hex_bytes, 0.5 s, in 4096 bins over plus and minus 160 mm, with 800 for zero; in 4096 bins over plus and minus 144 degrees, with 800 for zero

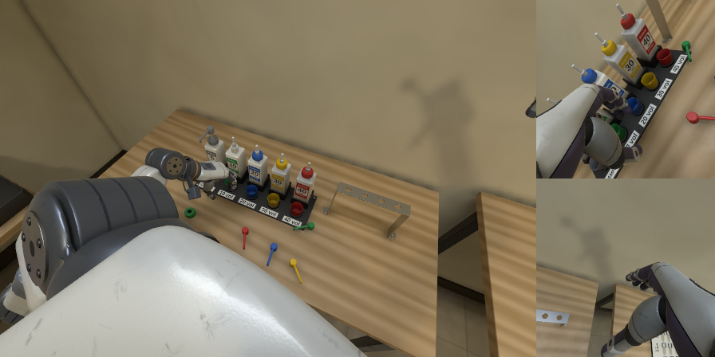R 417 200 321, 0 100 0, 69 0 72, 96, tips 15 -12 123, 21 106 124, 4 106 125, -13 107 122, -28 104 102. L -146 614 425, 3 100 1, -81 3 -59, 49, tips 15 -15 124, 23 -79 125, 6 -78 125, -10 -40 66, -21 -39 59. Base. Head 44 52. Camera 773, 0 79 61, 100 0 0

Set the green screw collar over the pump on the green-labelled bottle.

800800800800800800000800800800800800800800800800800800800800800800696B289BE8017F15D67C0800800800800800800800800800800800800800800800800800800800800
